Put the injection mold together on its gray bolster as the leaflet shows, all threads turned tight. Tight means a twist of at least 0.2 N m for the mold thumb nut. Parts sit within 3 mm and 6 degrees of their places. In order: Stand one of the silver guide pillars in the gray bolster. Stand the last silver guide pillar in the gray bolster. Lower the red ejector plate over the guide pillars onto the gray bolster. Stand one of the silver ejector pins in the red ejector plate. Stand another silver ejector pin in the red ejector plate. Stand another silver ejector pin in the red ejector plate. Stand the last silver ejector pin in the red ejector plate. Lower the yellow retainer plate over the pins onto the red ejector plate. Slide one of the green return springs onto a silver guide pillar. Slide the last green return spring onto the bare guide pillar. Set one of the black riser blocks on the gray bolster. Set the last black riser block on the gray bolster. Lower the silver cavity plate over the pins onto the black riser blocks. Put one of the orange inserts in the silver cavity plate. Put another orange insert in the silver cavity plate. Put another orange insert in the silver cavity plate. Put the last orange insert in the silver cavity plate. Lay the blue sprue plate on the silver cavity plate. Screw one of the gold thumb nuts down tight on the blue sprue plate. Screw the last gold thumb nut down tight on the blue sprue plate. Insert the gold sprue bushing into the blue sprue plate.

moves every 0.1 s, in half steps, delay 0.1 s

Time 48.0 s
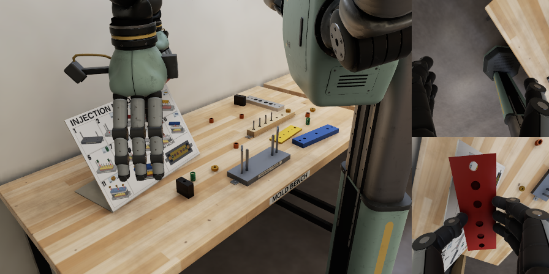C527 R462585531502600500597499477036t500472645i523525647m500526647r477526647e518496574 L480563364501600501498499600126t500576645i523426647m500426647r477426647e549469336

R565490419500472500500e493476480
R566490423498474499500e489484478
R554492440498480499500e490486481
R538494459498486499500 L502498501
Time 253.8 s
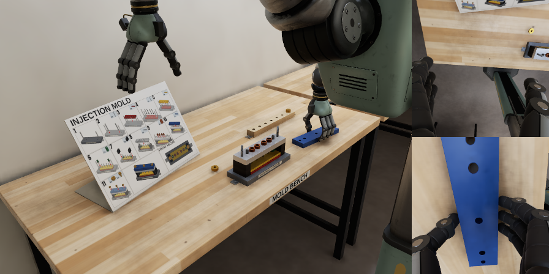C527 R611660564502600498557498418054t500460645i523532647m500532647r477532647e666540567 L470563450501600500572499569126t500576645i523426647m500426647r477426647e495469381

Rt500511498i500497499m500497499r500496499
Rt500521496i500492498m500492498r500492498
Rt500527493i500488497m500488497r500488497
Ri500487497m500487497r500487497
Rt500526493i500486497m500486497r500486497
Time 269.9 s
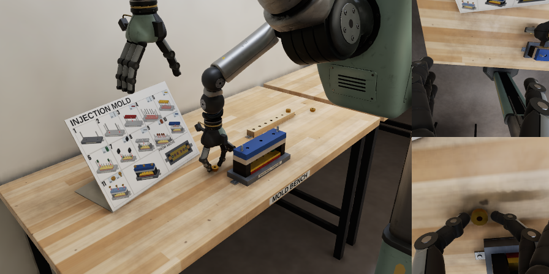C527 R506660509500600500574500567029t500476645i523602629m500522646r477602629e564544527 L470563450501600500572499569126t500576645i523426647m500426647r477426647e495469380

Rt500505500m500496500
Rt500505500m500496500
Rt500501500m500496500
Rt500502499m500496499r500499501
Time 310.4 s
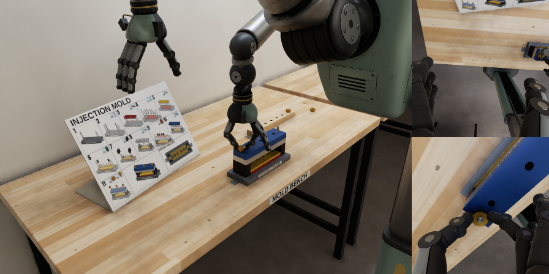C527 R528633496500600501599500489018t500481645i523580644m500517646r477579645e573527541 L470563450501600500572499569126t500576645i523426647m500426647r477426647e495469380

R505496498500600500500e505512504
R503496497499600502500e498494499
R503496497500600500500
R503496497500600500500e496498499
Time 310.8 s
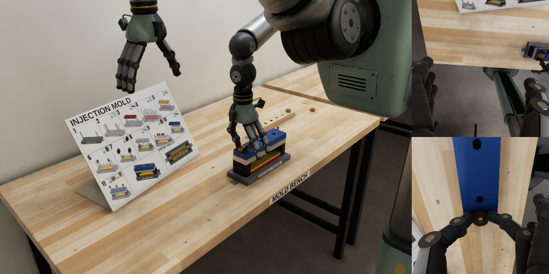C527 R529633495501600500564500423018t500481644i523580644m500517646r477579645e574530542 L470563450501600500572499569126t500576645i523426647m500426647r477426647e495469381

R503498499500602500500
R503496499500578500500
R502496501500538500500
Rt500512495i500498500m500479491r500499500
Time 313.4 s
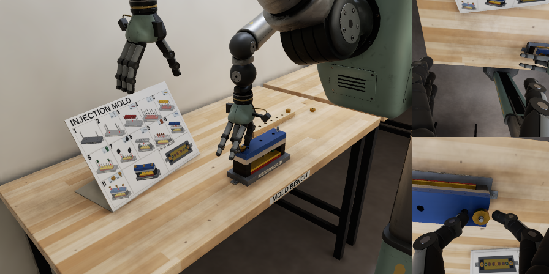C527 R528633495500600499440500420035t500473645i523602630m500525647r477602630e574530542 L470563450501600500572499569126t500576645i523426647m500426647r477426647e495469381

R503498499502500501500
R503498499502474501500
R504498501502430501500
R504498501500402500500
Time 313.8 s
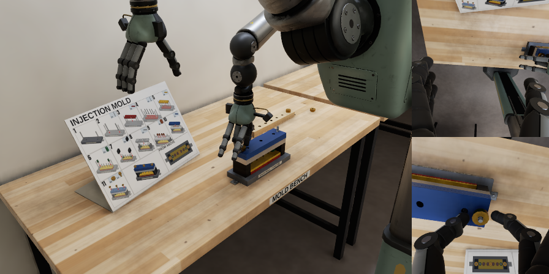C527 R528633494500600500453500412031t500475645i523602629m500523647r477602629e574529542 L470563450501600500572499569126t500576645i523426647m500426647r477426647e495469380

R503500503500394500500e492464488
R503500503500390500500
R504498501500392500500
R502498501500392500500
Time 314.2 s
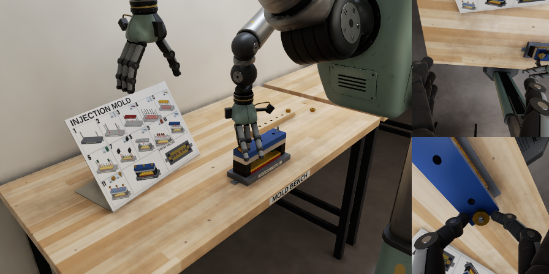C527 R528633495500600500532500405030t500475645i523602629m500523647r477602629e572522540 L470563450501600500572499569126t500576645i523426647m500426647r477426647e495469381

R501498503500392500500e490470481
R501498503500416500500
R502498501500460500500
hold
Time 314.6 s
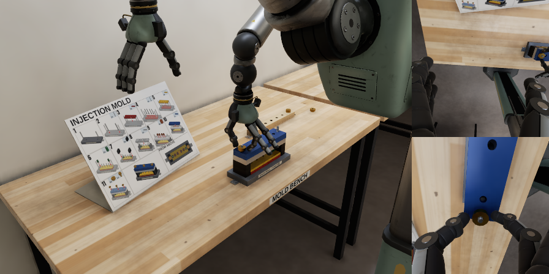C527 R528633495500600500584500446030t500475645i523602629m500523647r477602629e571516537 L470563450501600500572499569126t500576645i523426647m500426647r477426647e495469381

hold
Rt500504500m500496500
Rt500506500m500494500
hold
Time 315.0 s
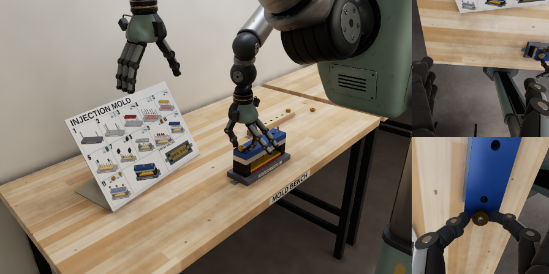C527 R528633495500600500585500447027t500476645i523602629m500521647r477602629e571515536 L470563450501600500572499569126t500576645i523426647m500426647r477426647e495469381

Rt500506500m500494500
Rt500503499m500496499
Rt500506497i500496503m500490496r500498502
Rt500509496i500494505m500485494r500494505
Ri500494505r500492506
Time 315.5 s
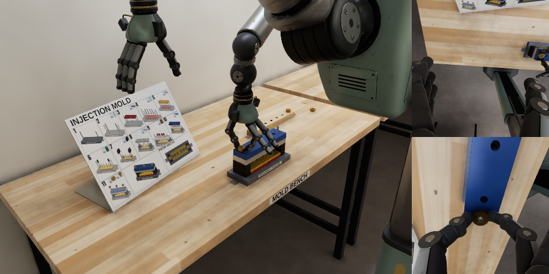C527 R528633495500600500585500447020t500480645i523600631m500518647r477602630e571515536 L470563450501600500572499569126t500576645i523426647m500426647r477426647e495469381

R503498499500506500500t500510497i500494505m500485494r500493506
R503498499500516500500i500494505m500484494r500494505
R503498499499516502500i500493505r500493504
R503498499499508502500t500510497i500493504
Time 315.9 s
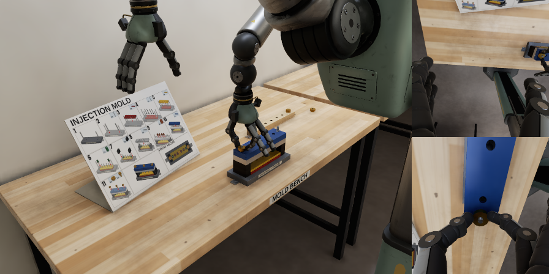C527 R528633495500600500581500441019t500481645i523593637m500517646r477594637e571516537 L470563450501600500572499569126t500576645i523426647m500426647r477426647e495469381

Rt500512495i500493504m500481492r500497502
Rt500513495i500493504m500479491
Rt500515494i500493504m500477490
R503498497500526500500t500521491i500493503m500467483
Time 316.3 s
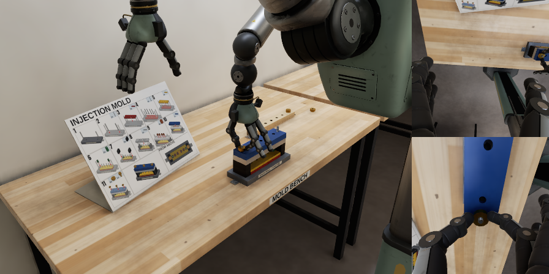C527 R528633496499600500580501440018t500482644i523585642m500517646r477586642e571517537 L470563450501600500572499569126t500576645i523426647m500426647r477426647e495469381

R503498497500570500500t500522490i500495502m500466481e504518510
R503498497500574500500t500523489i500496502m500465481
R501498496500540500500
hold
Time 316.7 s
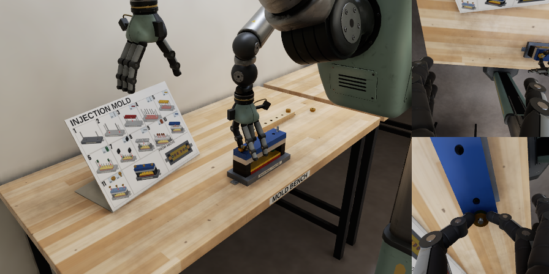C527 R529633495500600501550501414015t500483644i523578645m500516646r477587642e572519539 L470563450501600500572499569126t500576645i523426647m500426647r477426647e495469381

hold
R500498496499546502500
R498500495499586502500
R496504499499564502500t500515494m500472485
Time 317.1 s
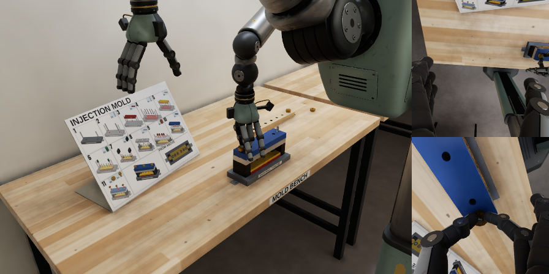C527 R529632495500600501528501404007t500487642i523577645m500512645r477587642e572521539 L470563450501600500572499569126t500576645i523426647m500426647r477426647e495469381

Rt500516493i500501499m500471484
R497506503500506500500t500517492m500471483
hold
R497506503r500503498
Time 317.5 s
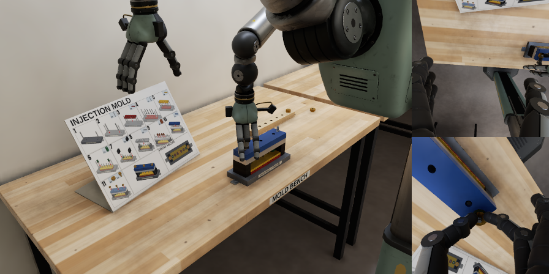C527 R529632494500600500510500400007t500487642i523578645m500512645r477587642e573524540 L470563450501600500572499569126t500576645i523426647m500426647r477426647e495469381

Rt500510495i500506497m500479489r500504497
Rt500498500i500516491m500496497r500511492
Rt500489502i500520488m500509501r500510493
Rt500487503i500517489m500511502r500515488
Rt500485504i500510492m500513503r500509492
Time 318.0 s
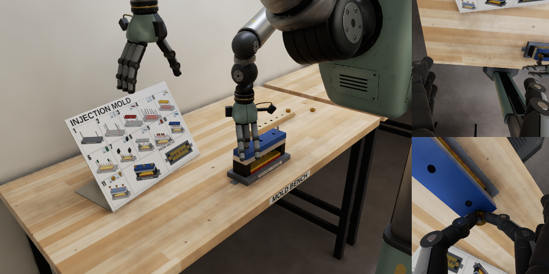C527 R529632494500600500509500400009t500487642i523592637m500513644r477593637e573524540 L470563450501600500572499569126t500576645i523426647m500426647r477426647e495469381

Rt500486504i500505496r500504496
Rt500495501i500502498m500502500r500502498
Rt500501500i500503497m500499500
hold
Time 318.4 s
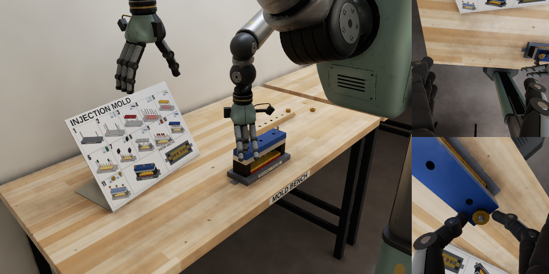C527 R528633495500600500509500400035t500472646i523601631m500525647r477601630e572524540 L469563450501600500572499569126t500576645i523426647m500426647r477426647e495469381

R503498499499494502500
R502500501498462499500i500503497e496486494
R503500503498428499500
R501498503500414500500
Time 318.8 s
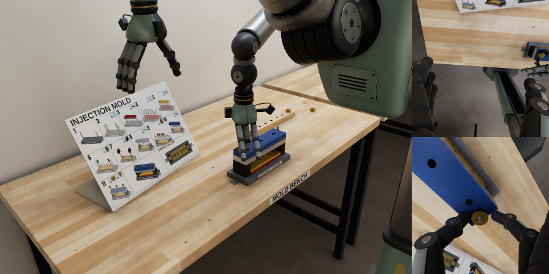C527 R528633495500600500521500402031t500475645i523600632m500523647r477603629e572523540 L470563450501600500572499569126t500576645i523426647m500426647r477426647e495469381

R504498501500412500500i500503498
R502498501500412500500e490470481
R502498501500412500500
R502498501500412500500
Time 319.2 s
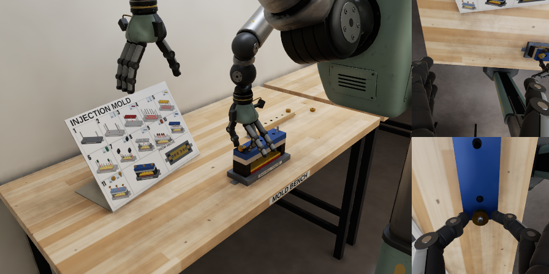C527 R528633495500600500577500436031t500475645i523601630m500523647r477603629e571517537 L470563450501600500572499569126t500576645i523426647m500426647r477426647e495469381

R502500501500418500500
R502500501499450502500
hold
R504498501500498500500
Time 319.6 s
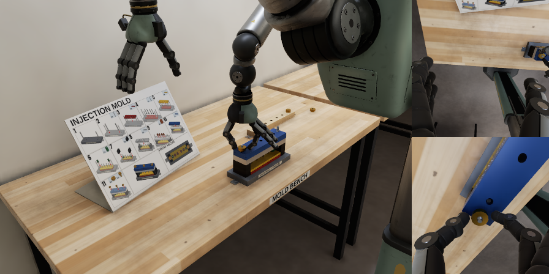C527 R528633495500600500599500486031t500475645i523602629m500523647r477603629e570512534 L470563450501600500572499569126t500576645i523426647m500426647r477426647e495469381

Rt500503500m500498500
R503498499t500506500m500495500
Rt500506500m500495500
Rt500506500m500495500
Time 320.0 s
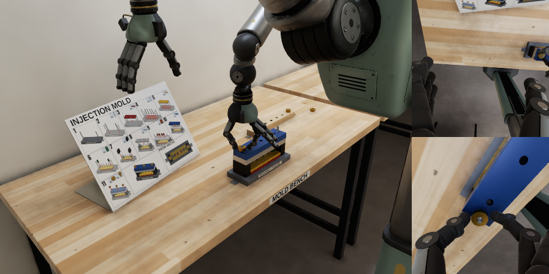C527 R528633495500600500599500487027t500477645i523602629m500522647r477603629e570512534 L470563450501600500572499569126t500576645i523426647m500426647r477426647e495469381

Rt500501499m500495500
Rt500502499m500499500
Rt500508497i500498502m500490496r500498502
Rt500515495i500494505m500482493r500494505
R503498499500502500500t500519492m500477489
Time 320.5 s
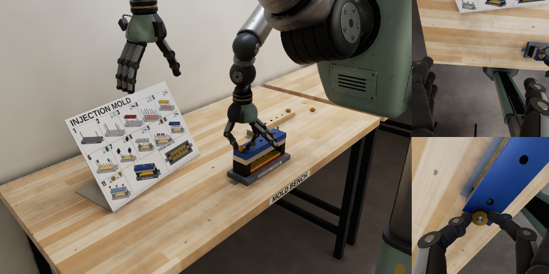C527 R528633495500600500599500487020t500479645i523602630m500517646r477602630e570512534 L470563450501600500572499569126t500576645i523426647m500426647r477426647e495469381

R504498500500512500500t500518493i500494505r500494505
R504498500500520500500i500494505m500477490r500494505
R504498500500514500500i500493505r500494505
Ri500493505r500493505
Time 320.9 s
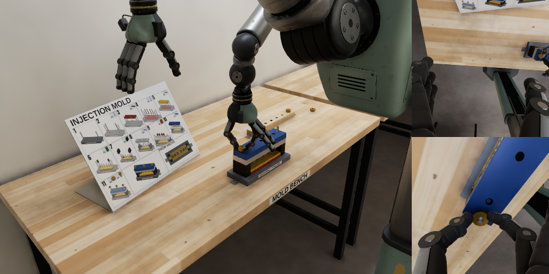C527 R528633496500600500598500478018t500480645i523595636m500517646r477595636e570513535 L470563450501600500572499569126t500576645i523426647m500426647r477426647e495469381

hold
Ri500494503
R505498498500508500500t500520492i500496502m500473487r500498501
R505498498499546502500t500524489i500496502m500468483r500497501e503510508
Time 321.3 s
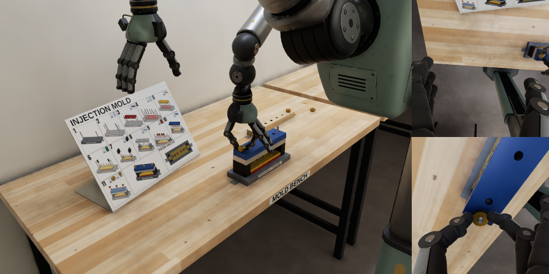C527 R528633496500600500597500476018t500480645i523586641m500516646r477589640e570513535 L470563450501600500572499569126t500576645i523426647m500426647r477426647e495469380

R505498498499580502500t500525489i500495503m500467482r500497502
R502496494499558502500t500524489m500467482r500496502
R501498492498522499500i500496502r500495502
Rr500498501
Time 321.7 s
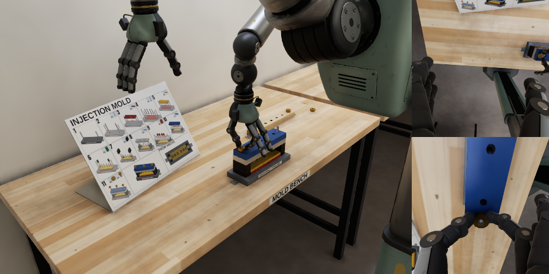C527 R529633496500600500581500441014t500483644i523582644m500515646r477584642e571516537 L470563450501600500572500569126t500576645i523426647m500426647r477426647e495469381

Rr500497501
R499498491t500517493m500474487r500497501
Rt500506498m500491497r500499501
Rt500499500m500500501r500502499
Rm500500499r500502499
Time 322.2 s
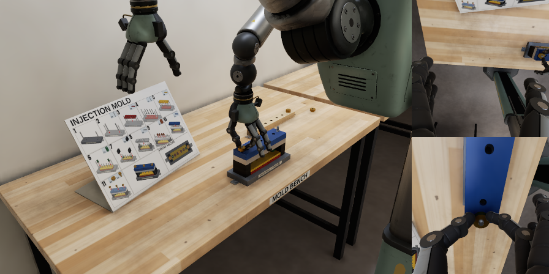C527 R529633496501600500580500440015t500483644i523580644m500516646r477580644e571516537 L470563450501600500572499569126t500576645i523426647m500426647r477426647e495469380

Rm500500499
Rt500500499m500500499
Rt500498499m500501499
Rt500495500i500508496m500504500r500507496
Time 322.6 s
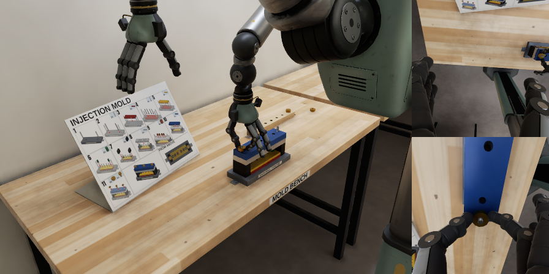C527 R528633496501600500580499440021t500480645i523580644m500519647r477582643e571516537 L470563450501600500572499569126t500576645i523426647m500426647r477426647e495469380

Rt500495500i500514492m500504500r500513492
Rt500495500i500517489r500513491
Rt500498500i500514490r500512491
Ri500508494r500509493
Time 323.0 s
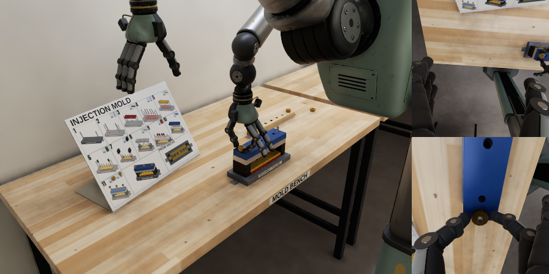C527 R528633495500600499580499440029t500475644i523592638m500522646r477593637e571516537 L470563450501600500572499569126t500576645i523426647m500426647r477426647e495469380

Ri500505495
Ri500503497r500504497
hold
R503494499
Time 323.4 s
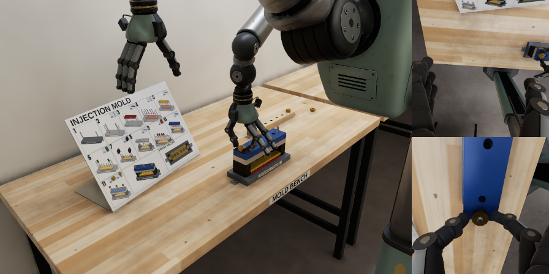C527 R528633495500600499580499440031t500475644i523601631m500523646r477602630e571516537 L470563450501600500572499569126t500576645i523426647m500426647r477426647e495469381

R504472501i500501499
R508450507
R525444534502496501500
R545448559502492501500t500498500m500503500
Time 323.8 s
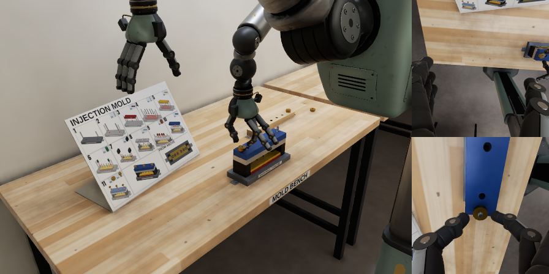C527 R529628496500600499580499440031t500475644i523602629m500523646r477603629e573513538 L470563450501600500572499569126t500576645i523426647m500426647r477426647e495469381

R557466577500488500500e566460555
R562486586498488499500e571472554
R562498587498488499500
R560506587500488500500
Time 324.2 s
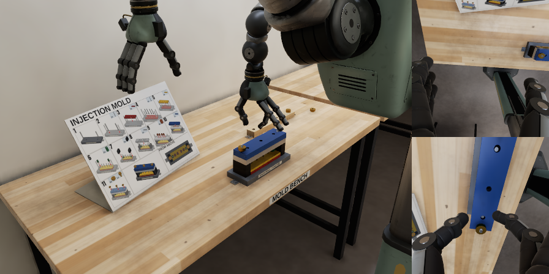C527 R540620511500600500584500446035t500473644i523602629m500526647r477603629e587504549 L470563450501600500572499569126t500576645i523426647m500426647r477426647e495469381

R561510585500486500500
R561512585500486500500e578510547
R561512585502488501500e590534554
R562512586502488501500e595544549
